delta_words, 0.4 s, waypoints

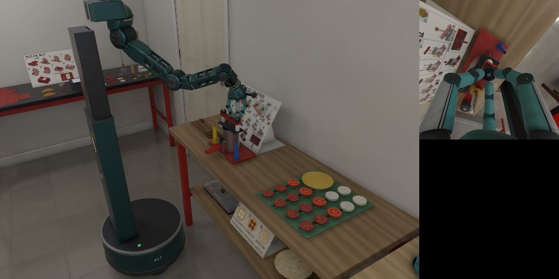R 104 669 1529, -1 100 -1, -87 -1 -49, 22, tips 0 -19 152, 17 10 152, -16 9 152. Base. Camera 906, -2 46 89, 100 5 0

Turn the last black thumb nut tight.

R right 1 up 1 tipaway 1 ccw 33 open 1t500500500i500500501m500500500 B500500500
